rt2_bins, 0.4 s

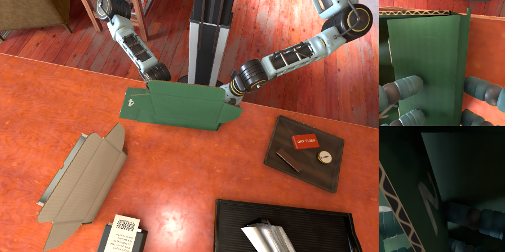R 460 -100 -7, 0 0 -100, -10 100 0, 0, tips 18 -6 107, 19 8 107, -19 7 105, -19 -7 105. L 435 113 59, 4 -34 -94, -10 94 -34, 32, tips 19 25 109, 19 -24 109, -19 -24 109, -19 24 109. Base. Camera 826 76 744, -38 -7 -92, -22 98 2

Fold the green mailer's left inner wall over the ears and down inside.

0 128 128 128 128 128 128 255 128 128 128 128 128 128 128 128 128 128 128 128 128 128 104 177 133 128 181 128 129 128 128 128 128 128 128 128 128 128 128 128 128 128
